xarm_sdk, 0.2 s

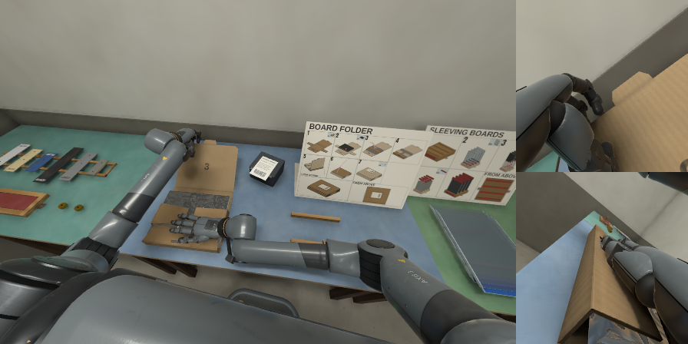R 300 274 773, -3 41 -91, 1 91 41, 30, tips 58 103 74, 33 144 95, 6 154 100, -22 145 96. L 636 409 900, 29 2 -96, -95 -9 -29, 23, tips 17 -17 108, 26 -68 106, 6 -44 75, -13 -41 67. Base. Head 12 50. Camera 126 14 1420, 63 13 -77, 21 -98 0
right.set_servo_cartesian([300.4, 274.2, 772.7, 155.5, -1.6, -179.8])
right.set_gripper_position(265)
right.move_thumb(57.7, 102.6, 74.0)
right.move_index(33.5, 144.0, 94.8)
right.move_middle(5.6, 154.2, 100.0)
right.move_ring(-21.9, 144.7, 95.5)
left.set_servo_cartesian([636.0, 408.6, 900.4, -163.2, -0.6, -84.9])
left.set_gripper_position(200)
left.move_thumb(17.5, -17.0, 107.7)
left.move_index(26.0, -68.3, 105.8)
left.move_middle(5.6, -43.9, 74.8)
left.move_ring(-13.1, -40.6, 67.0)
base.move(0.0, 0.0, 0.0)
head.move(12.0, 50.1)

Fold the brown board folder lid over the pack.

right.set_servo_cartesian([302.2, 270.1, 757.6, 158.1, -0.5, -180.1])
right.set_gripper_position(278)
right.move_thumb(64.5, 99.6, 74.0)
right.move_index(33.5, 142.5, 96.2)
right.move_middle(5.6, 151.5, 103.5)
right.move_ring(-20.9, 140.7, 97.8)
left.set_servo_cartesian([651.3, 388.1, 906.8, -168.1, -0.6, -85.2])
left.set_gripper_position(172)
left.move_thumb(17.6, -16.9, 107.7)
left.move_index(25.5, -62.2, 104.4)
left.move_middle(5.6, -43.8, 74.5)
left.move_ring(-13.1, -40.8, 66.6)
base.move(-0.1, 0.0, 0.0)
head.move(11.9, 50.0)
